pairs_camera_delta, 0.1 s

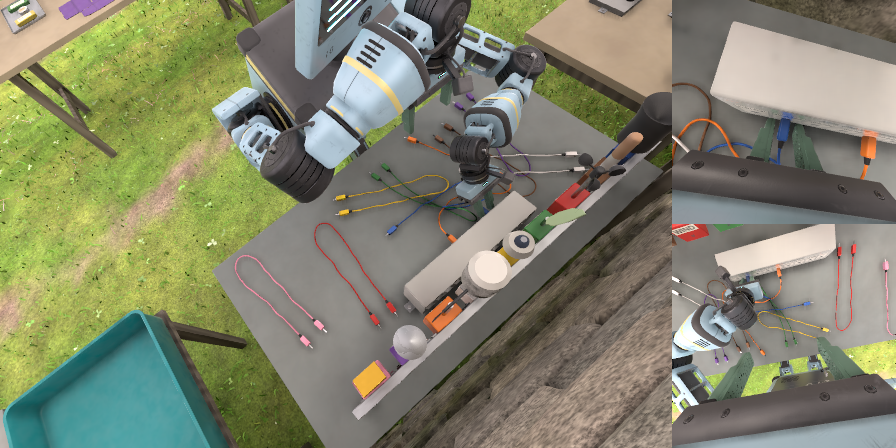R 181 -221 678, 17 42 89, -77 62 -14, 89. L 420 -41 961, 45 68 58, -77 62 -14, 26. Base. Camera 972, -16 -40 -90

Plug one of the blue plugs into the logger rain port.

R: position x=-29 y=+46 z=+18 rotation rx=-2.1 ry=+1.2 rz=-1.3 grip=-40 | L: position x=-14 y=-20 z=-16 rotation rx=+0.2 ry=+0.4 rz=+0.9
